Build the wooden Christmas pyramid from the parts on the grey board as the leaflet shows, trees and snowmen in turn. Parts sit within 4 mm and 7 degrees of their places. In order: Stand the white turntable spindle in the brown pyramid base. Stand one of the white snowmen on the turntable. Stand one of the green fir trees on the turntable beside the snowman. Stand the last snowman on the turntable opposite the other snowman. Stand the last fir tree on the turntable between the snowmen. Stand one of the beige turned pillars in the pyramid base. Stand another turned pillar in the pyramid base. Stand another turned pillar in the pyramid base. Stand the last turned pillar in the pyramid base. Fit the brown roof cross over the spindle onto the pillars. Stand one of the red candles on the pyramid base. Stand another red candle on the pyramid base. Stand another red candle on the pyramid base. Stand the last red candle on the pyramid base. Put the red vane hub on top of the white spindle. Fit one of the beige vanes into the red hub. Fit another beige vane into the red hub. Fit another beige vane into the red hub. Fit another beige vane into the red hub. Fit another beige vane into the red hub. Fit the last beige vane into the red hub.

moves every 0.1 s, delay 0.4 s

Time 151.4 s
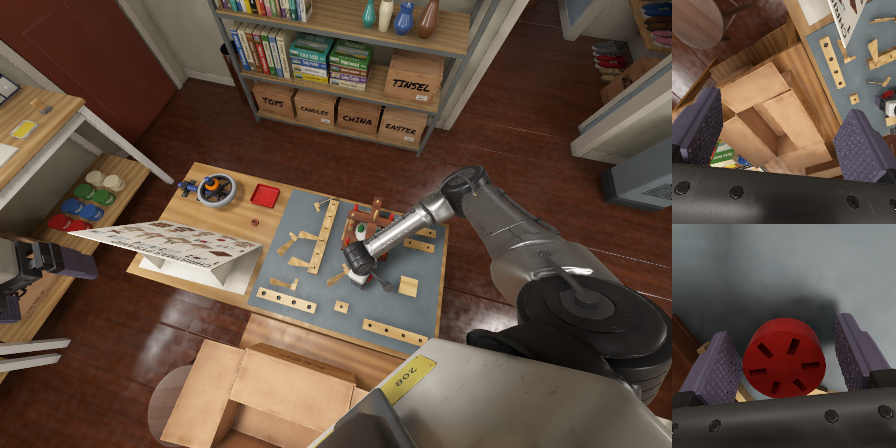C568 R525706277522597486446500416079e581623314 L395589255500600500582500557094e374555177 E465568

R500500500500500500460
R500500500500500500460
R500500500500500500490
R500500500500500500490
R500495500500500500490
R500485500
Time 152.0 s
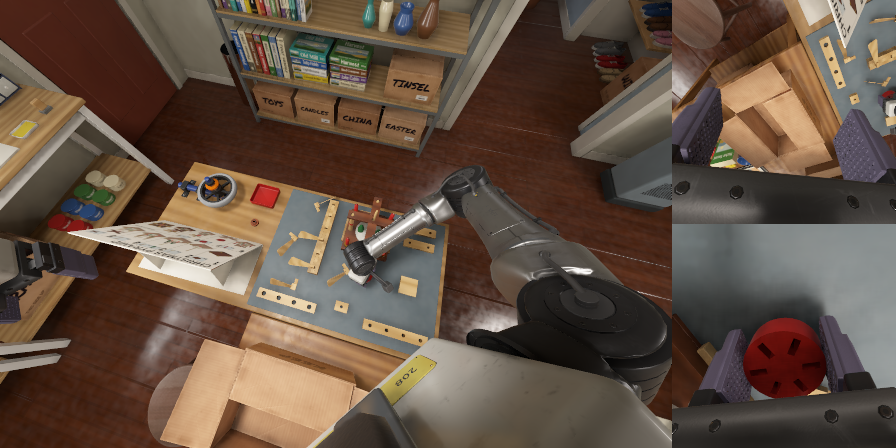C568 R525706277522597486446500416056e581623314 L395589255500600500582500557094e374555177 E465568

R497474497500501499500
R493466492500501498500
R489460489500503497500
R488455490500504496500
R490452497500504496500
R494451507499504496500
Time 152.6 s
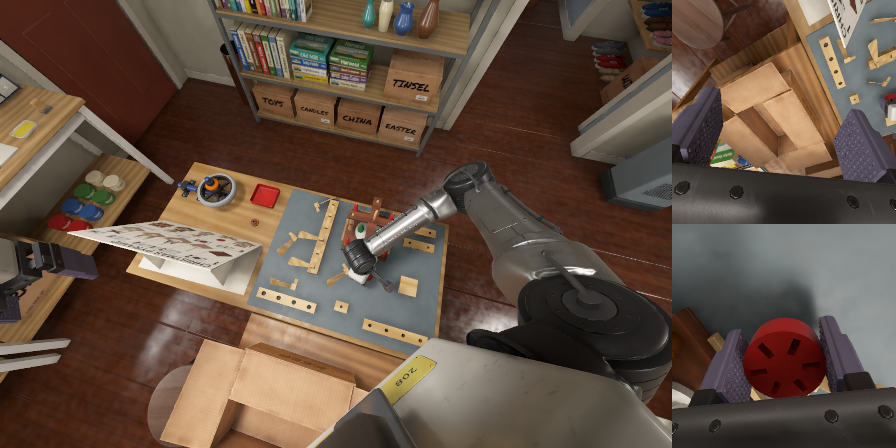C568 R525699276522597486445501417056e581621316 L395589255500600500582500557094e374555177 E465568

R500453518500505497500
R506456528500506497500
R510460535500505499500
R513464541500505500500
R515468544500505501500
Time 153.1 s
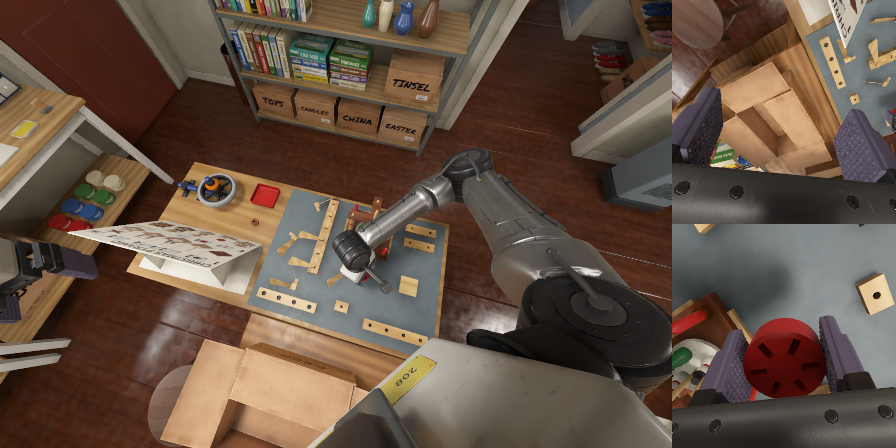C568 R520678274526595485440503420056e577615320 L395589255500600500582500557094e374555177 E465568

R516471546500505502500
R514475546501504503500
R512480544501504504500
R508487539500504504500
R504494531500503503500
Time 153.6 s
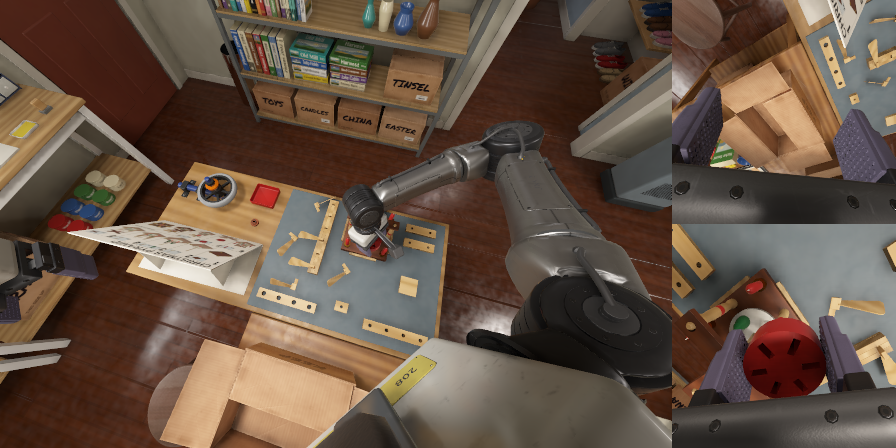C568 R526656294525595482432504426056e590599324 L395589255500600500582500557094e374555177 E465568

R501498521
R500500510
hold
hold
hold
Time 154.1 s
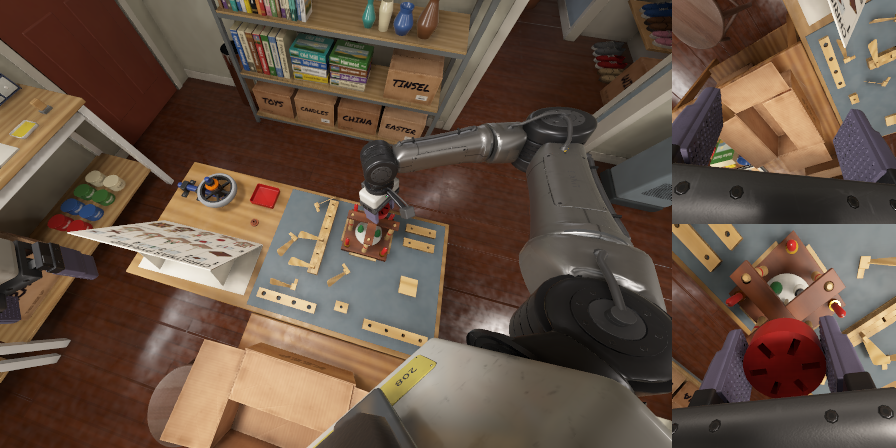C568 R531648314518596481428500431056e603589322 L395589255500600500582500557094e374555177 E465568

hold
R500503499500500501500
R501506499501500501500
R501507499
R500505500
R499505500
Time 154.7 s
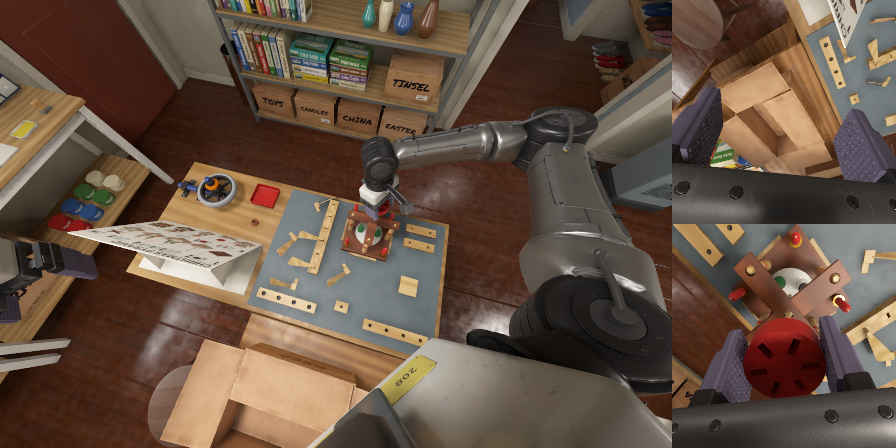C568 R531648315518597481428500431056e603589322 L395589255500600500582500557094e374555177 E465568

R500506500
R500508500
R501509500
R500511500
R500511500
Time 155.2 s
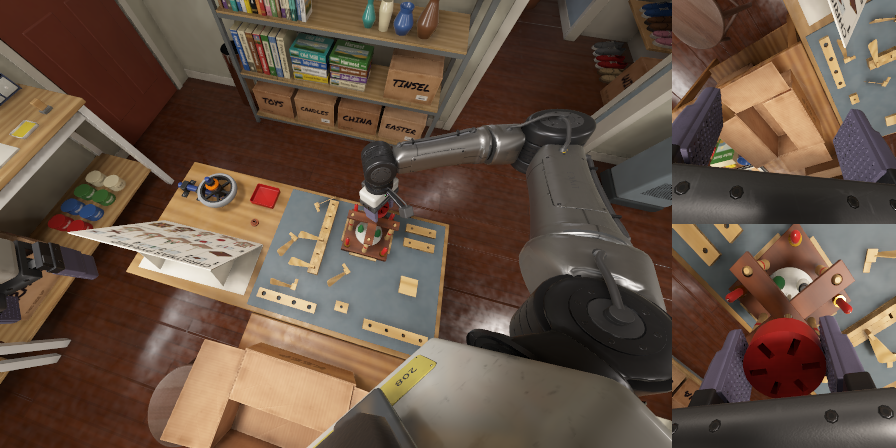C568 R531652315518597482428500431056e603590322 L395589255500600500582500557094e374555177 E465568

R500507500
R500502500
hold
hold
R500500500500500500523
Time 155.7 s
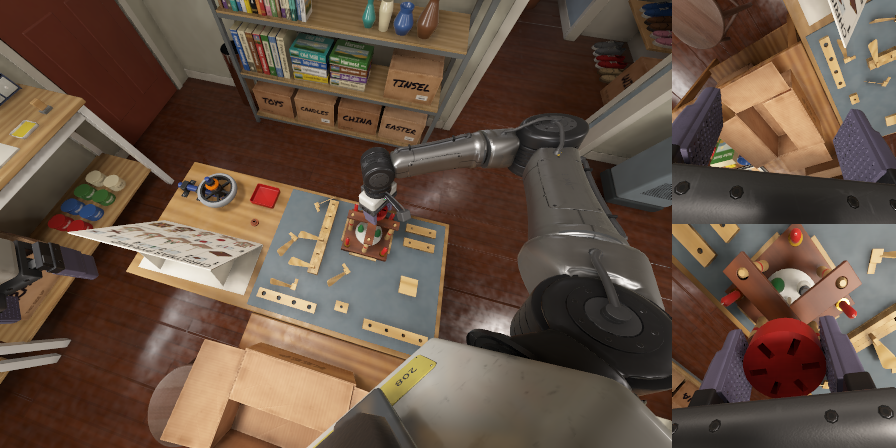C568 R531657315518597482428500431056e602592322 L395589255500600500582500557094e374555177 E465568

hold
hold
hold
hold
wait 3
R499494501
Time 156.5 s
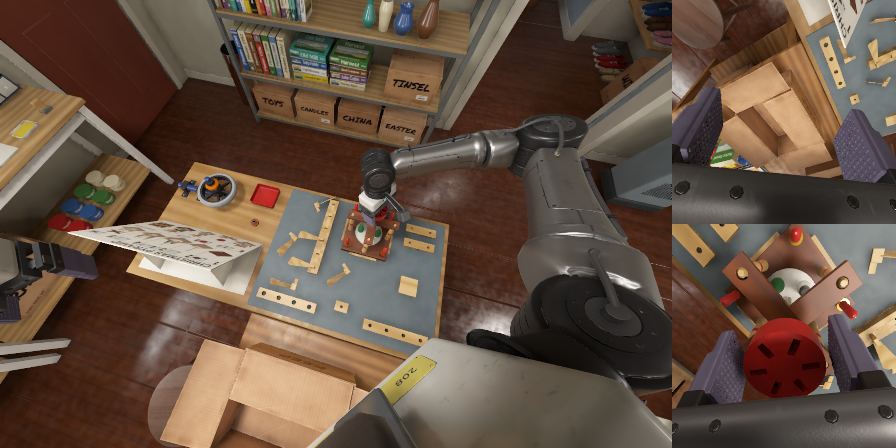C568 R531657315518597482428500431073e602592322 L395589255500600500582500557094e374555177 E465568

R497484503e499491503
R495476507500502500500e498488504
R493474510501506500500
R491477516501511499500
R489481525502515499500
R486485535502517499500
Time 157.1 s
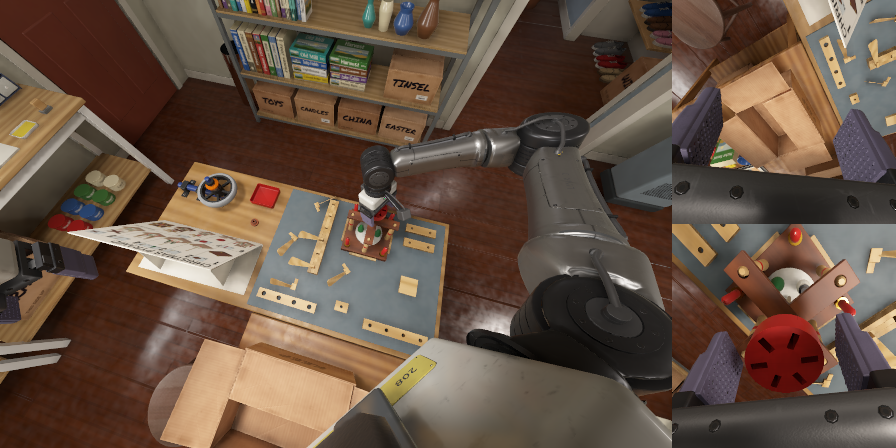C568 R531655315518597482428500431079e602591322 L395589255500600500582500557094e374555177 E465568

R484487541502519499500
R483488544503520498500
R484488545503520498500
R484488544503520499500
R484488543503520499500e477493508
